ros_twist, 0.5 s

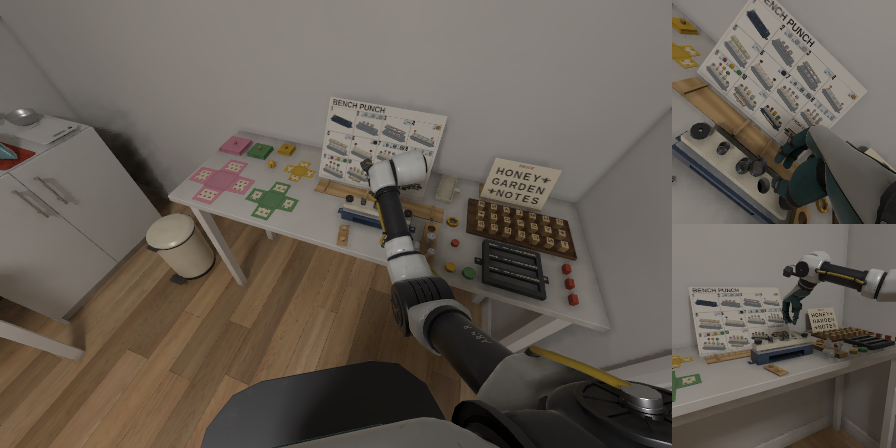R 631 -295 937, 2 -1 -100, 92 -40 3, 17, tips 15 31 124, 24 63 126, 6 64 125, -10 41 65, -22 39 59. Base. Camera 71 -16 1517, 63 -11 -77, -17 -99 0

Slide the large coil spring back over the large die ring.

twist: {linear: {x: 0.031, y: 0.023, z: -0.028}, angular: {x: 0.00, y: 0.00, z: 0.40}}
gripper: {position: 0.042}
thumb: {thumb_x: 0.001, thumb_y: -0.002, thumb_z: -0.001}
index: {index_x: -0.003, index_y: 0.009, index_z: -0.002}
middle: {middle_x: 0.001, middle_y: 0.006, middle_z: 0.000}
ring: {ring_x: 0.000, ring_y: 0.000, ring_z: 0.000}
little: {little_x: 0.000, little_y: 0.000, little_z: 0.000}
cmd_vel: {linear: {x: 0.000, y: 0.000}, angular: {z: 0.000}}
